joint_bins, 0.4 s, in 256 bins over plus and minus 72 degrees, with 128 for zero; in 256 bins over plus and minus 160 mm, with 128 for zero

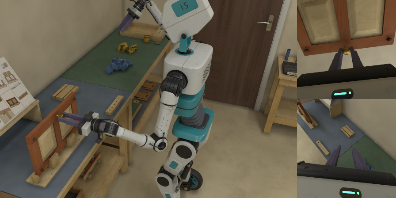R joints 85 41 -30 77 -99 103 -15, 596 -260 440, 47 48 -74, 72 -70 1, 44. L joints 2 16 51 114 -114 53 140, 502 545 280, 100 8 0, -8 100 -1, 29. Torso joints 381. Base. Camera -330 1467 1194, 32 -77 -56, -92 -40 2

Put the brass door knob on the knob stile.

128 128 128 128 128 128 128 87 130 130 126 127 125 128 131 1 128 128 128 128
